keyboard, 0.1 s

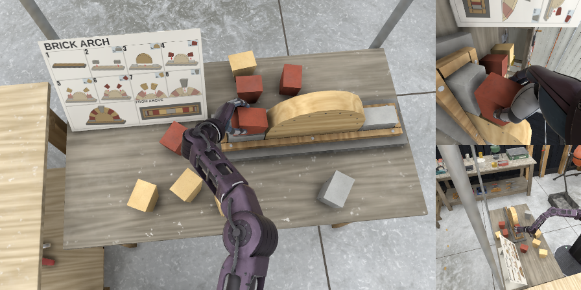R 66 971 397, 78 62 8, -11 1 99, 49, tips 14 10 104, 18 71 105, 4 71 105, -10 71 102, -23 66 92. Base. Camera 1873, 0 95 32, 100 0 0

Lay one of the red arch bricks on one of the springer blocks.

> d1 f3 x15
